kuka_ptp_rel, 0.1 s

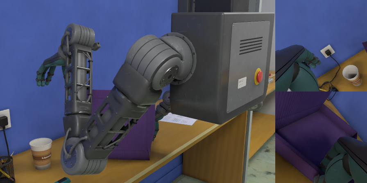R joints 3 46 -19 98 62 -53 -32, 484 -299 788, 0 -1 -100, 72 69 -1, 3, tips 15 36 124, 17 55 124, 4 53 125, -12 51 121. L joints 29 13 -14 134 5 -114 22, 493 199 1131, 17 2 -99, -98 -9 -17, 96, tips 15 12 123, 21 -106 124, 4 -106 125, -13 -107 122. Torso joints 390. Base. Camera -406 820 1374, 63 -74 -24, -76 -65 -1

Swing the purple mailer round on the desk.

R: PTP_REL {A1 -2.55, A2 -0.28, A3 0.97, A4 2.55, A5 -4.16, A6 0.85, A7 5.41}
R: GRIP(0.0)
